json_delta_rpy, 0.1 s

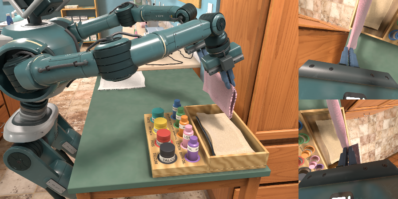R 661 -216 214, 41 8 -91, 91 4 41, 5. L 650 -8 214, 42 -7 -90, -91 -8 -42, 5. Base. Camera 343 -902 522, 7 89 -45, 100 -9 -2

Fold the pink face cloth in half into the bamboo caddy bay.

{"base": {"forward": -1.5, "left": -13.9, "turn_left": -0.6}}
